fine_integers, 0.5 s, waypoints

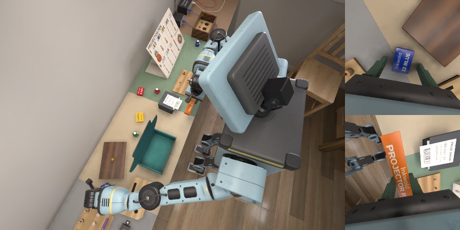R 283 -157 161, 0 0 -100, 100 -4 0, 34. L 568 525 17, 9 -8 -99, -65 -76 1, 80. Base. Camera 252 346 1098, 11 -36 -93, -93 -37 3
28327,-15709,16089,22656,21738,21,3374,56765,52459,1705,28983,-10692,1714,8032,0,0,0

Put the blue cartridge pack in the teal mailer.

28065,-14049,16254,22306,22162,138,2007,56790,52435,1757,28971,-10706,1729,8032,31,-38,2
